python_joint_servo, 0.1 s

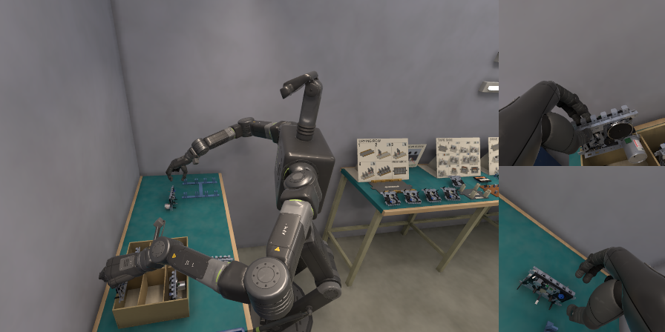R joints 69 51 -85 95 43 -48 47, 566 -233 939, 12 -2 -99, 97 21 11, 42, tips 15 19 124, 24 76 126, 7 75 125, -10 40 66, -22 40 59. L joints 63 73 -78 102 30 -37 85, 552 393 991, 37 -20 -91, -89 -37 -28, 10, tips 14 -35 124, 23 -57 125, 5 -62 126, -10 -43 56, -22 -42 51. Torso joints 372. Base. Camera 179 865 1686, 1 -87 -50, -100 -5 8
right.servo_j([1.213, 0.888, -1.477, 1.666, 0.753, -0.833, 0.823])
right.gripper.move(0.042)
right.move_thumb(0.015, 0.019, 0.124)
right.move_index(0.024, 0.076, 0.126)
right.move_middle(0.007, 0.075, 0.125)
right.move_ring(-0.010, 0.040, 0.066)
right.move_little(-0.022, 0.040, 0.059)
left.servo_j([1.097, 1.274, -1.366, 1.774, 0.522, -0.648, 1.481])
left.gripper.move(0.010)
left.move_thumb(0.014, -0.035, 0.124)
left.move_index(0.023, -0.057, 0.125)
left.move_middle(0.005, -0.062, 0.126)
left.move_ring(-0.010, -0.043, 0.056)
left.move_little(-0.022, -0.042, 0.051)
torso.move(0.372)
base.move(0.000, 0.000, 0.000)

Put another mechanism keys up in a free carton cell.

right.servo_j([1.276, 0.750, -1.525, 1.409, 1.016, -0.838, 0.625])
right.move_thumb(0.015, 0.018, 0.124)
right.move_ring(-0.010, 0.041, 0.066)
right.move_little(-0.021, 0.040, 0.059)
left.servo_j([1.096, 1.274, -1.366, 1.776, 0.519, -0.649, 1.483])
left.gripper.move(0.000)
left.move_thumb(0.016, -0.057, 0.116)
left.move_index(0.022, -0.048, 0.122)
left.move_middle(0.005, -0.047, 0.118)
left.move_ring(-0.010, -0.043, 0.055)
left.move_little(-0.021, -0.041, 0.052)
